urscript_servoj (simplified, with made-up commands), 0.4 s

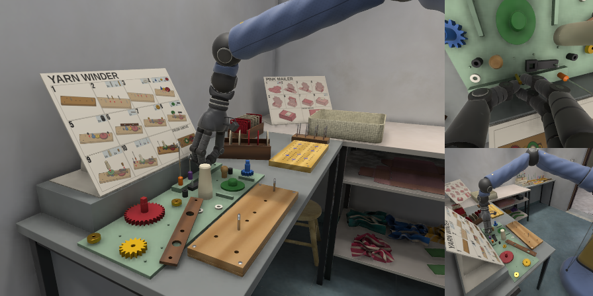R joints -36 115 11 82 -53 30 32, 713 -796 55, 18 15 -97, 31 93 20, 0, tips 0 -9 176, 15 11 178, -15 5 175. Torso joints 568. Base. Camera 320 -13 373, 38 -88 -29, -92 -39 0
servoj([-0.6208, 2.0024, 0.1928, 1.4288, -0.9181, 0.5229, 0.5634])
rq_move(255)
set_thumb([0.000, -0.009, 0.176])
set_index([0.015, 0.011, 0.178])
set_middle([-0.015, 0.005, 0.175])
set_torso([0.568])
set_base([0.000, 0.000, 0.0000])

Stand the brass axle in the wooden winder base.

servoj([-0.5987, 2.0053, 0.1858, 1.4310, -0.9336, 0.5288, 0.5596])
set_thumb([0.000, 0.001, 0.171])
set_index([0.015, 0.000, 0.173])
set_middle([-0.015, 0.002, 0.174])
set_base([0.000, 0.000, -0.0001])
